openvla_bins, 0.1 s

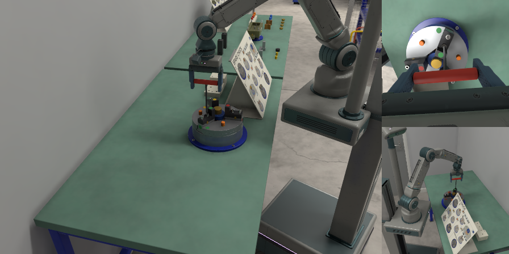R 57 -152 1306, 4 83 56, -95 -14 28, 95. Base. Camera 1679, -4 -84 -55

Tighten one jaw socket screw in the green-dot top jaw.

127 128 128 126 93 105 198 128 128 128
